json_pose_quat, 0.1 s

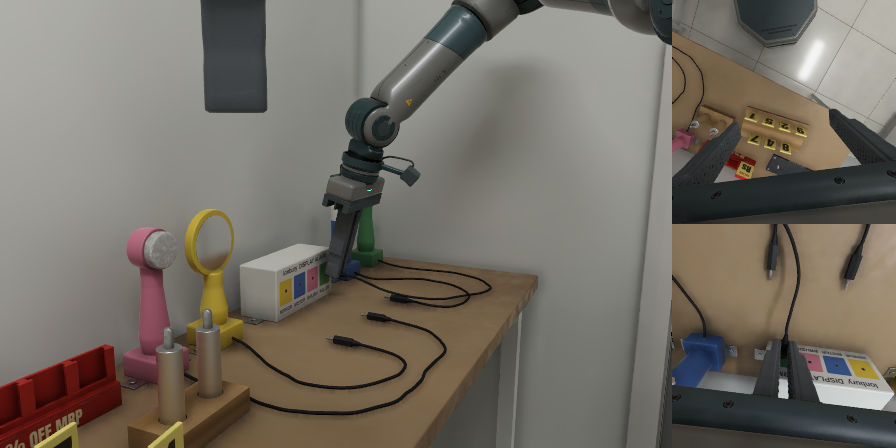R 389 -698 55, 21 -14 -97, 57 82 0, 10. L 522 -17 335, 0 0 -100, 0 100 0, 128. Base. Camera 511 308 325, -12 -98 -19, -99 12 0
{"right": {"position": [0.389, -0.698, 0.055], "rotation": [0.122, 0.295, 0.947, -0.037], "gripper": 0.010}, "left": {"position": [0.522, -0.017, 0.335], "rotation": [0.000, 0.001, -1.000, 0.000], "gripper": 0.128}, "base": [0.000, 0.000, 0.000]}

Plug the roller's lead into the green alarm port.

{"right": {"position": [0.399, -0.706, 0.055], "rotation": [0.136, 0.294, 0.945, -0.043], "gripper": 0.000}, "left": {"position": [0.522, -0.018, 0.335], "rotation": [0.001, 0.001, -1.000, 0.000]}}
